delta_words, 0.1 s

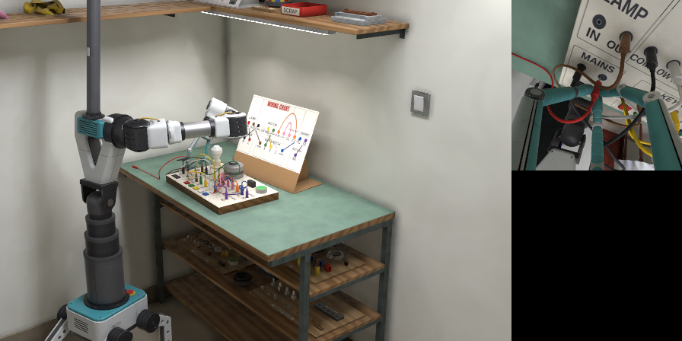R -305 1037 2925, -42 85 -31, 53 -4 -84, 6, tips 0 -12 199, 5 7 199, -6 5 198. Base. Camera 1935, 0 34 94, 100 0 0

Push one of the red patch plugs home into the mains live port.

R down 1 near 1 tipaway 1 tipright 1 close 6t500512496i489490494m510493495 B500500500
